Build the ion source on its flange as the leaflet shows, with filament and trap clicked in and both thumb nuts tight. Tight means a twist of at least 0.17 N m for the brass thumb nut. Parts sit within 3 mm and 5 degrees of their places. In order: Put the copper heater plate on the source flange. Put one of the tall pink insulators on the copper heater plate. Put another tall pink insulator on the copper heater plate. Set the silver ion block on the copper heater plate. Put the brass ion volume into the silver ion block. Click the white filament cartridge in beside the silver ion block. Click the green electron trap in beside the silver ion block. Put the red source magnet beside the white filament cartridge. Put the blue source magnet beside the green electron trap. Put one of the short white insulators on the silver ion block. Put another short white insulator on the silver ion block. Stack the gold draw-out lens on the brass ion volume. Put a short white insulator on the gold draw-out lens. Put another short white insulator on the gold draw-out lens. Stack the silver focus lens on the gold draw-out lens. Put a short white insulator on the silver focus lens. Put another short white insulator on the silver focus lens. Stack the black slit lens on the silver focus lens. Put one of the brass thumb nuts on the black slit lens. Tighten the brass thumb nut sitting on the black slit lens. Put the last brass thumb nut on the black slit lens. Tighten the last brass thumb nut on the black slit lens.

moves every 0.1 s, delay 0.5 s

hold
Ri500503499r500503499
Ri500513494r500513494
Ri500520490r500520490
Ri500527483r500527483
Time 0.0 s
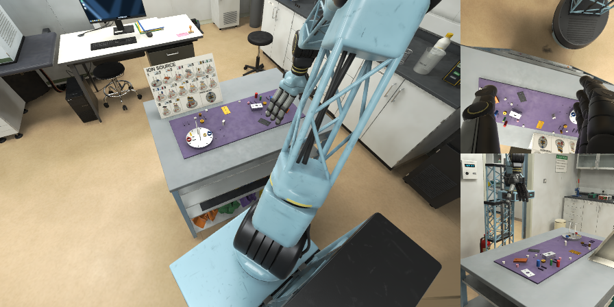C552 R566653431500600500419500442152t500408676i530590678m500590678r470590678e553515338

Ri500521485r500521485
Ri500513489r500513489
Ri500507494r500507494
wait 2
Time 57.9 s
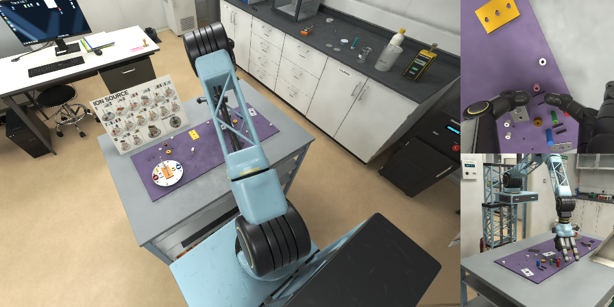C552 R482715480500600500494500600023t500476658i530624657m500522660r470624657e487570392

R502503500500507500500
R502507500500508500500
R502511500500506500500
R501517500
R501521500
R500520500
R500514500
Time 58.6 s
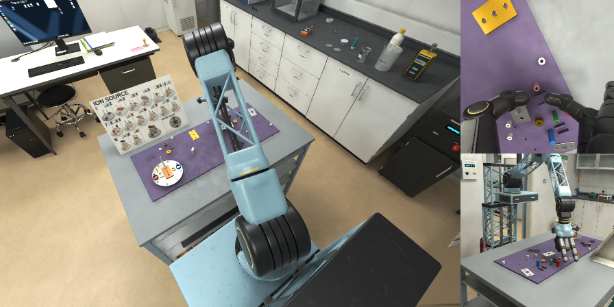C552 R483716481500600500500500600023t500476658i530624657m500522660r470624657e486572393

R500507499
hold
hold
Rt500502500m500499501
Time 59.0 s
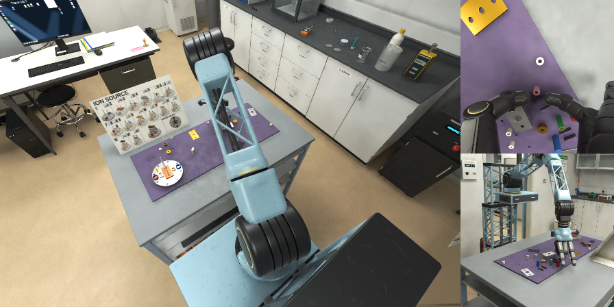C552 R483723481500600499504501600023t500476658i530624657m500522660r470624657e486577395

Rt500506500m500495501
R501500500500501500500m500495500
Rm500495500
Rt500503500m500494500
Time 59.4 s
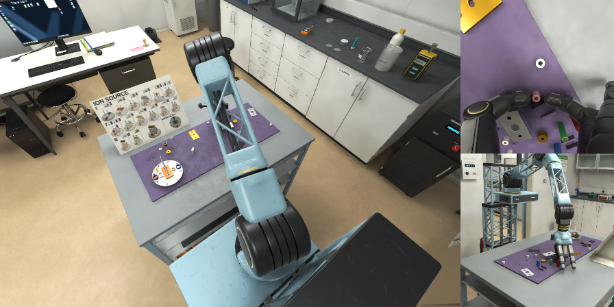C552 R483725481500600500504500600023t500476658i530624657m500522660r470624657e486578396

R501501499t500503500
Rt500503500m500494500
R501501500500500500500t500500499m500498499
Rt500501498i500496503m500496497r500497503
Rt500503497i500493506m500493496r500493506
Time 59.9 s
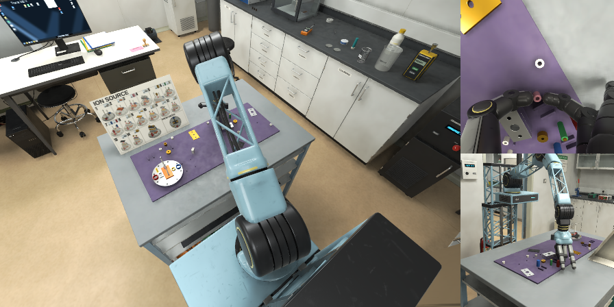C552 R483725481500600500505500600013t500481658i530624657m500518661r470624657e485578396

Ri500492506m500493496r500493506
Rt500504498i500492506m500493497r500492506
Rt500504498i500492506r500492506
Ri500492505r500492506
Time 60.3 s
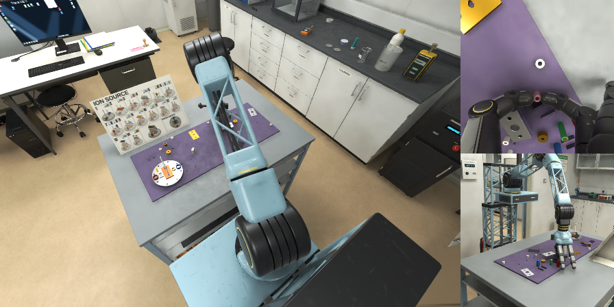C552 R483725481500600500505500600011t500481658i530623658m500516660r470624657e485578396

Ri500492505r500492505
Ri500492505r500492505
Ri500492505r500492505
Ri500492505r500492505
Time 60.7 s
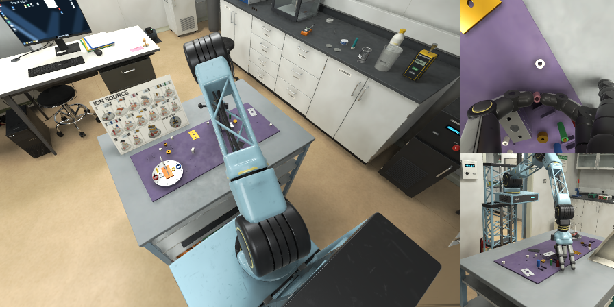C552 R483725481500600500505500600009t500482657i530614666m500515659r470614665e485578396

R501498499i500492504r500492505
R501495498
R500487498i500494503r500492505
R500478498i500495502r500492505
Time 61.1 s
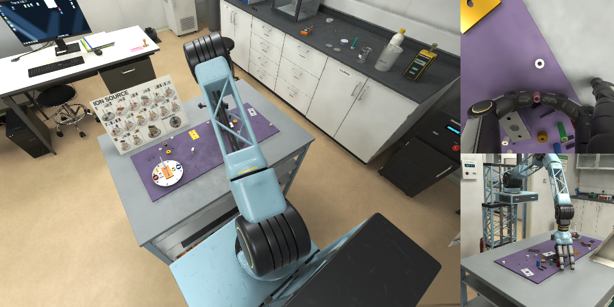C552 R483725481500600500504500600009t500482657i530604672m500514659r470610668e485578395

R499467500
R499458500t500503499m500496499r500497501e498475486
R496459494500502500500i500503499m500497499r500500499
R491469484500505500500t500502499i500506497m500497499r500502498
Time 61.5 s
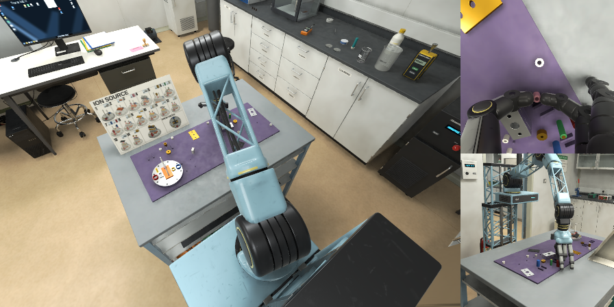C552 R483722480500600500505500600009t500482657i530597675m500515659r470604672e486576395

R484481472499508500500i500506497m500496498
R476489462499511500500t500503498i500503499m500495498r500499500
R473493455499513499500i500499501r500497502
R472494451500514499500t500504498i500496502m500494497r500496502
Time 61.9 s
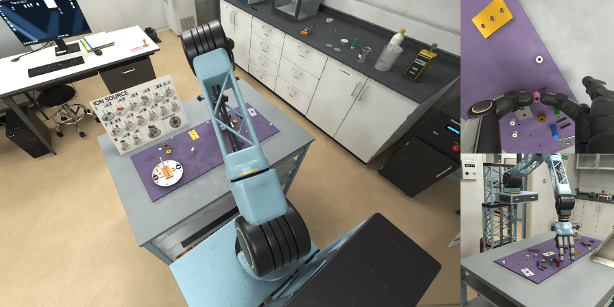C552 R482708480500600500506500600010t500482658i530595676m500515660r470599674e485566389

R472493451500515500500m500493497r500496502
R471493451500515500500i500497501
R471493452499514500500t500505498i500498501m500493497r500498501
R471494452499514500500r500498501
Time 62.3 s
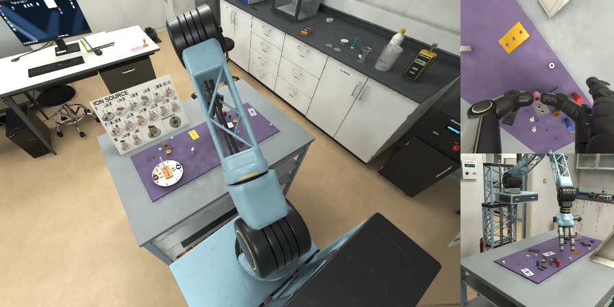C552 R474702466500600500520500598009t500482657i530600674m500515660r470600674e478556380

R471494452499514500500
R471494451499514499500
R471493451499514499500
R470493452499514500500e479487461
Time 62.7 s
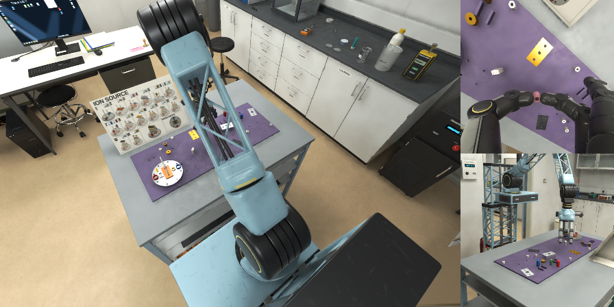C552 R461699444499600501542500591009t500482657i530596676m500515660r470596676e469546367

R472493452500514500500
R471494452500514500500
R472494453499513500500
R474494456499513500500
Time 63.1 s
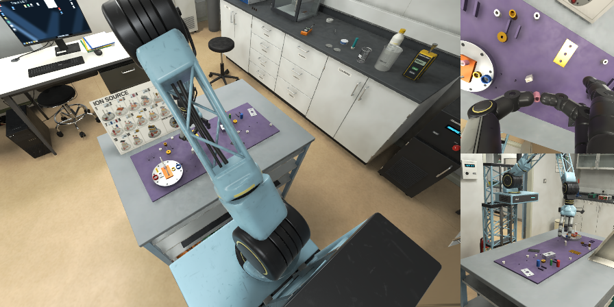C552 R449697424500600500560500580009t500483657i530595676m500515660r470595676e461540352

R476495460499512500500
R478496463500510500500
R481496469500509500500
R484496474500507500500
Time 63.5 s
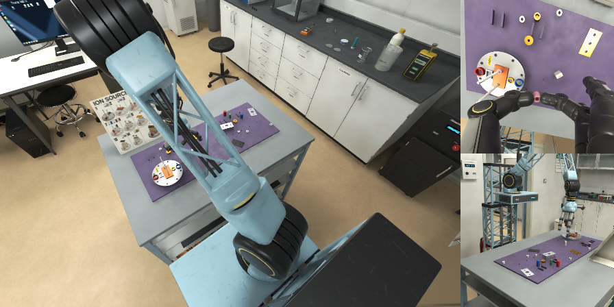C552 R439694408500600500572500569009t500483657i530595676m500515660r470595676e454535337

R488499481499506500500
R493503487499504500500
R496504492
R498503496t500504498i500499500m500494497
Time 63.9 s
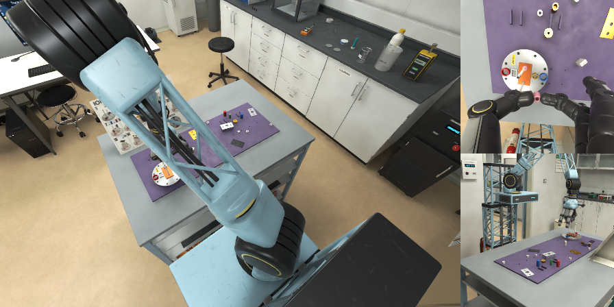C552 R430692393499600501582500557009t500483657i530595676m500515660r470595676e450532325

Rt500502499i500501500m500496498r500501500
Ri500506497m500497499r500505497
Ri500508496r500508496
Rt500502499i500508496r500508496
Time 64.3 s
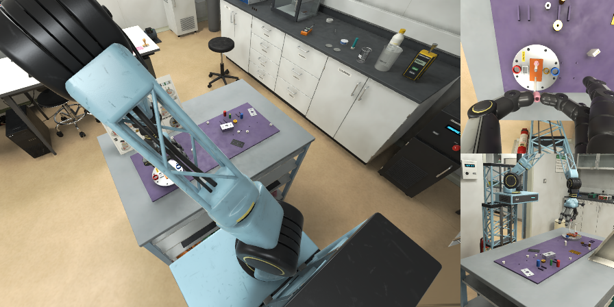C552 R426693386500600500586500552009t500483657i530595676m500515660r470595676e448531320

Ri500506497r500507497
hold
Ri500503498m500496498r500502498
hold
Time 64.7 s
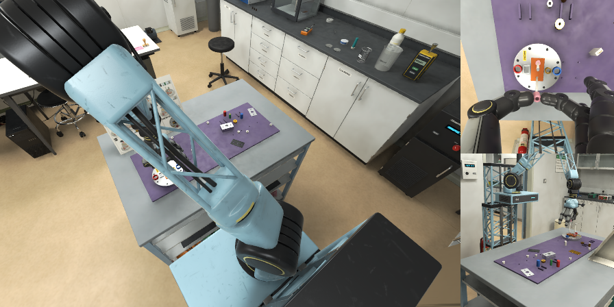C552 R426693386500600500586501552010t500482658i530600674m500515660r470599674e448532320

hold
R500501500503500497500
R500502500505500495500
R499503498506500495500r500501500
R500502499505500495500i500499500r500500501
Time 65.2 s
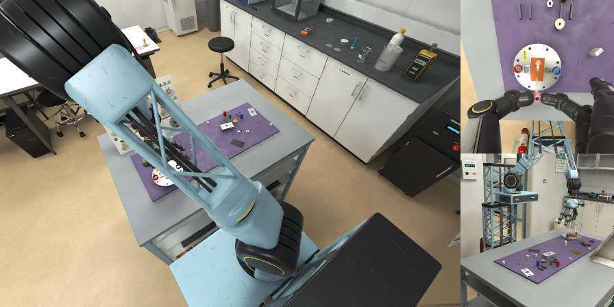C552 R426693386499600500586501552010t500482658i530606671m500515660r470606671e448532320

R501503499504500497500
R501504499
R501505499i500501500
R500506500
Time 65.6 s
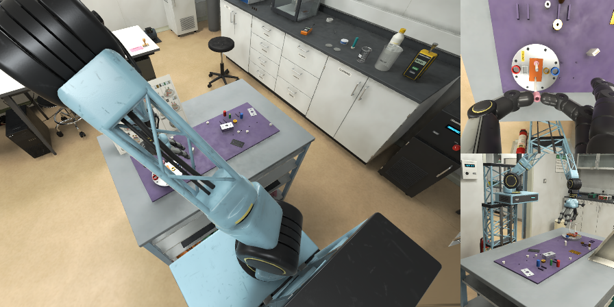C552 R426694386504600504585495552010t500482658i530607670m500515660r470606670e445533316

R499514499r500501499
R499523499
R500530500
R500533500
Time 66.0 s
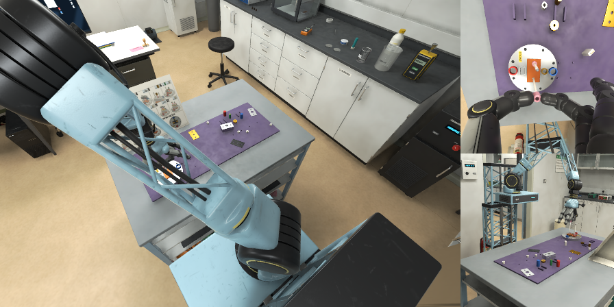C552 R426695386507599508585490551010t500482658i530606670m500515660r470607671e442535313

R501533501i500499500m500495498r500499501
R501532501t500503499i500497502m500494497r500497502
R501525500i500494503r500494503
R500517499m500495498r500496502
